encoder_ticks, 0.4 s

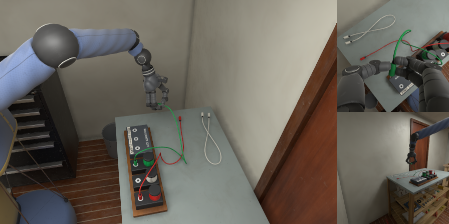R joints 126 4 -129 84 -71 18 -63, 906 -26 249, 28 -28 -92, -70 -72 0, 6, tips 0 -15 157, 15 12 159, -15 15 160. Torso joints 658. Base. Camera 691 -934 1056, 20 71 -67, 97 -24 3
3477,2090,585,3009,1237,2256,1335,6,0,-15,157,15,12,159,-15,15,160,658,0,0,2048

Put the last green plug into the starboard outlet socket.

3553,2098,562,3260,1282,1989,1337,0,0,-1,150,15,0,153,-15,1,153,658,0,0,2048
